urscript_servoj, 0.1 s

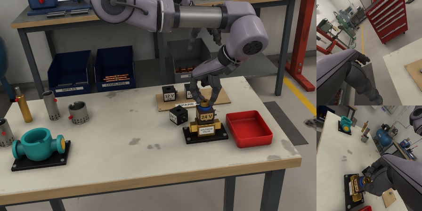R joints 36 14 45 38 -109 -135, 470 -341 122, 1 2 -100, -61 79 1, 18, tips 15 30 124, 22 64 125, 5 62 124, -12 43 56, -28 40 51. L joints 29 -15 55 159 49 -168, 623 1 134, 0 0 -100, -100 0 0, 96, tips 15 12 123, 26 -105 124, 5 -106 125, -16 -106 122, -40 -102 103. Torso joints 696. Camera 156 -1024 589, 21 82 -54, 95 -30 -8
servoj([0.6321, 0.2419, 0.7816, 0.6549, -1.9039, -2.3636]) # right
rq_move(207) # right
set_thumb([0.015, 0.030, 0.124]) # right
set_index([0.022, 0.064, 0.125]) # right
set_middle([0.005, 0.062, 0.124]) # right
set_ring([-0.012, 0.043, 0.056]) # right
set_little([-0.028, 0.040, 0.051]) # right
servoj([0.5085, -0.2688, 0.9565, 2.7823, 0.8467, -2.9346]) # left
rq_move(0) # left
set_thumb([0.015, 0.012, 0.123]) # left
set_index([0.026, -0.105, 0.124]) # left
set_middle([0.005, -0.106, 0.125]) # left
set_ring([-0.016, -0.106, 0.122]) # left
set_little([-0.040, -0.102, 0.103]) # left
set_torso([0.696])

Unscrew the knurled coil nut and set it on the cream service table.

servoj([0.6221, 0.2396, 0.7992, 0.6518, -1.9092, -2.3385]) # right
set_thumb([0.015, 0.029, 0.124]) # right
set_index([0.022, 0.065, 0.125]) # right
set_middle([0.005, 0.063, 0.124]) # right
set_ring([-0.012, 0.044, 0.056]) # right
set_little([-0.027, 0.040, 0.051]) # right
servoj([0.5071, -0.2689, 0.9583, 2.7823, 0.8473, -2.9351]) # left
